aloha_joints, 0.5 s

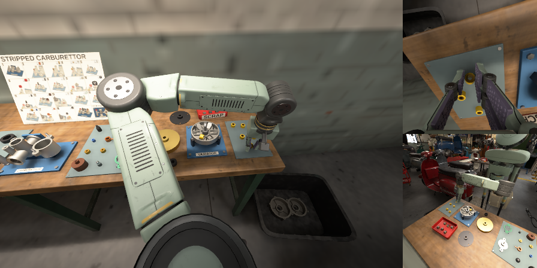R joints -29 109 81 125 81 85 97, 577 -238 38, 19 -5 -98, 25 97 0, 19. Torso joints 553. Base. Head -5 46. Camera 236 -7 483, 69 -6 -72, -9 -100 0
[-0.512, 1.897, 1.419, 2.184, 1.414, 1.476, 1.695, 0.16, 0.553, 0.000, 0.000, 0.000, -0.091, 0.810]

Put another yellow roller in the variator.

[-0.523, 1.853, 1.403, 2.299, 1.580, 1.496, 1.581, 0.20, 0.553, 0.000, 0.000, 0.000, -0.092, 0.809]
